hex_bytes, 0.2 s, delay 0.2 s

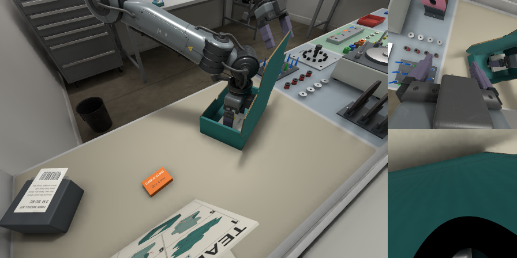R 114 454 441, 0 100 0, -55 0 -84, 94. L 287 287 658, 39 77 -51, -80 0 -61, 94. Camera 496, -4 75 66, 100 5 0

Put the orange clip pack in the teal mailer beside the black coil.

7D389B6238028096CA08380080080080080080000B
